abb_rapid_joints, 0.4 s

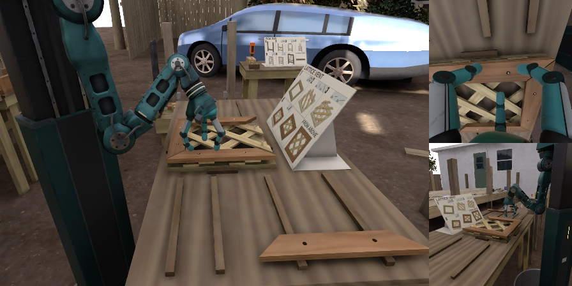R joints -66 -1 138 -37 -109 -138, 247 227 944, 0 3 -100, -100 -7 -1, 72, tips 0 -47 152, 37 22 152, -37 22 152. Torso joints 715. Base. Camera 723 -365 1321, -53 72 -45, 81 59 -1
MoveAbsJ [-66.1,-0.8,137.5,-36.5,-109.4,-138.3], vmax, fine, tool0;
g_MoveTo 72.0;
Set_thumb [0.0,-46.5,152.3];
Set_index [37.5,21.6,151.9];
Set_middle [-37.4,21.6,152.0];
Set_torso [715.0];
Set_base [0.0,0.0,0.0];

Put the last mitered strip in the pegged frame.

MoveAbsJ [-45.3,12.0,122.2,-38.6,-109.2,-135.3], vmax, fine, tool0;
g_MoveTo 86.7;
Set_thumb [0.0,-51.5,152.6];
Set_index [44.5,25.5,152.5];
Set_middle [-44.4,25.5,152.6];
Set_base [0.2,0.0,0.0];
